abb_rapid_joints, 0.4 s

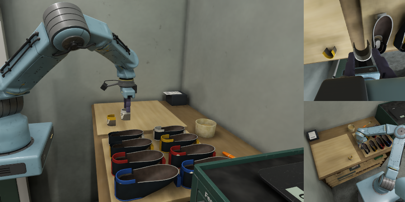R joints 46 52 78 113 -80 80 33, 508 28 142, -1 0 -100, 1 -100 0, 39. Torso joints 467. Camera 357 -820 416, 29 92 -28, 96 -29 3
MoveAbsJ [46.1,52.2,78.2,113.3,-79.7,79.8,32.8], vmax, fine, tool0;
g_MoveTo 38.8;
Set_torso [467.2];

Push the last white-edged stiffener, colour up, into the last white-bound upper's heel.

MoveAbsJ [58.1,52.1,79.8,122.2,-80.6,75.6,31.7], vmax, fine, tool0;
g_MoveTo 33.4;
